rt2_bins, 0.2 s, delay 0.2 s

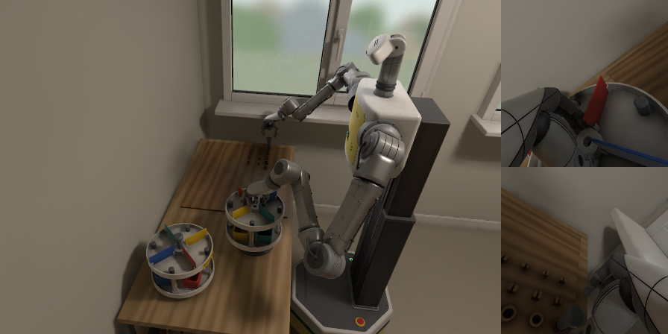R 468 -553 119, 0 0 -100, 95 -30 0, 34, tips 13 16 134, 16 85 135, 7 47 81, -11 44 72. L 476 154 198, 0 0 -100, -100 0 0, 33, tips 15 -26 134, 25 -75 135, 8 -75 135, -11 -47 60. Base. Camera 394 1145 1129, 9 -80 -59, -99 -12 2

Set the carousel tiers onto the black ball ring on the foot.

0 128 128 128 128 128 128 171 128 128 128 128 128 128 128 128 128 128 128 128 128 128 125 128 128 128 209 128 128 128 128 128 128 128 128 128 128 128 128 128 128 128
